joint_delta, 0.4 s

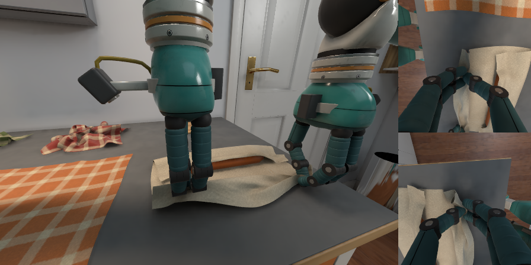R joints 58 73 -34 138 80 -99 -111, 346 -239 204, -1 -1 -100, -100 -6 1, 0, tips 0 -7 146, 12 4 148, -12 3 147. L joints 109 33 -77 117 -93 87 111, 342 -34 232, 1 0 -100, 100 6 1, 0, tips 0 5 146, 12 -5 148, -12 -5 148. Torso joints 406. Base. Head -12 20. Camera 190 -20 352, 92 -20 -34, -21 -98 0

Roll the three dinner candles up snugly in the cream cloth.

R527517524495540485495500t500518490i500484492m500487493 L507503508494511506493500t500482490i500515493m500515492 E501500
